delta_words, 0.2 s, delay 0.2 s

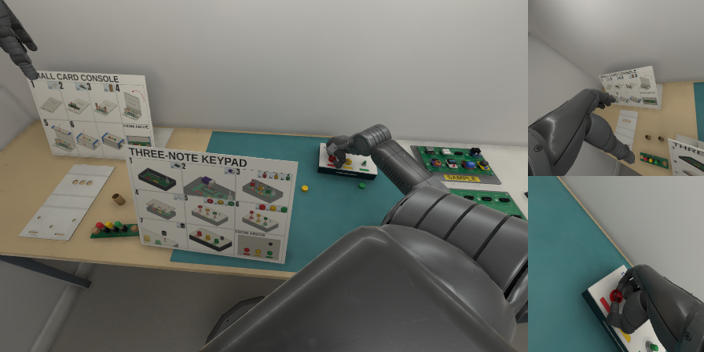R 250 607 533, 0 100 0, -24 0 97, 10, tips 16 29 106, 18 64 107, 6 44 70, -10 41 62, -21 40 56. L -400 176 387, 0 100 0, 57 0 -82, 96, tips 15 12 123, 21 -106 124, 4 -106 125, -13 -107 122, -28 -104 102. Base. Head -35 52. Camera 643, 0 79 61, 100 0 0

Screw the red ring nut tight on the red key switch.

R up 1 near 1 cw 45 close 10t502508497i501493497m500500496r500500496l500500497 L right 0
